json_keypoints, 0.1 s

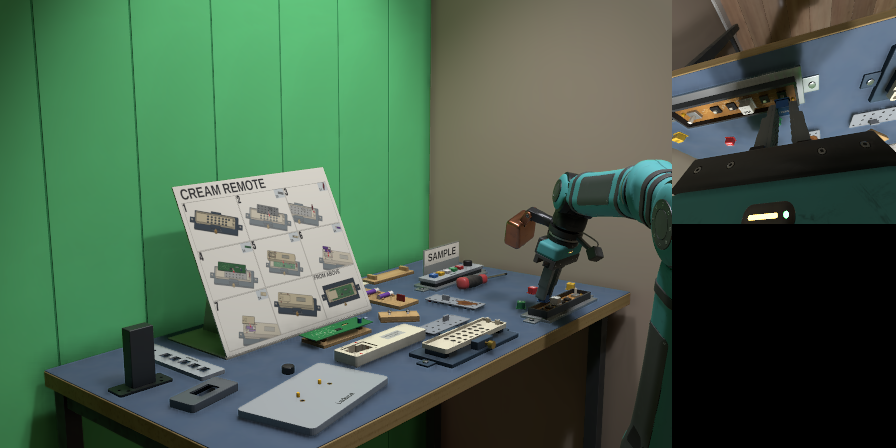R 359 -325 55, 29 -3 -96, 12 99 1, 16. Camera -244 1280 514, 57 -80 -18, -82 -58 -1
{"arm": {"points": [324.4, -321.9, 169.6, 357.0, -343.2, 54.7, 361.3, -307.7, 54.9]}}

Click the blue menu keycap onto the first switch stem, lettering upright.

{"arm": {"points": [324.1, -323.4, 166.9, 357.4, -337.2, 52.0, 359.8, -317.4, 52.0]}}
